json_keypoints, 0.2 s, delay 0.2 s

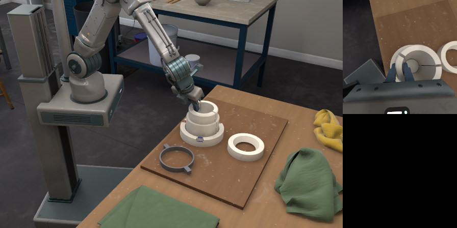R 528 -153 922, 26 37 -89, 82 -57 1, 19. Base. Camera 533 -1280 1615, -7 84 -54, 100 9 1
{"arm": {"points": [496.6, -197.1, 1029.0, 512.1, -142.0, 921.8, 544.3, -164.3, 922.0]}, "base": [0.0, 0.0, 0.000]}

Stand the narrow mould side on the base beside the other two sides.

{"arm": {"points": [496.6, -197.1, 1028.9, 506.0, -137.7, 921.6, 550.5, -168.6, 922.0]}, "base": [0.2, 0.0, 0.000]}
